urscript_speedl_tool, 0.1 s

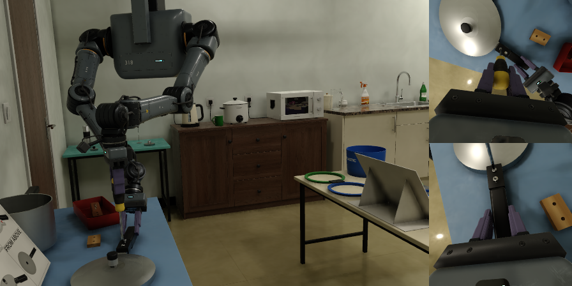R -293 479 1163, 2 74 -67, -100 -1 -3, 34. L -290 304 1060, 0 100 0, -43 0 90, 29. Base. Camera 513, -1 17 98, 100 4 0

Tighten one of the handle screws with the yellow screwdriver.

speedl(in_tool([0.000, 0.000, 0.000, 0.00, 0.00, 0.00]), a=5) # right
rq_move(255) # right
speedl(in_tool([0.002, 0.001, 0.020, 0.00, 0.00, 0.00]), a=5) # left
rq_move(255) # left
set_base([0.000, 0.000, 0.00])
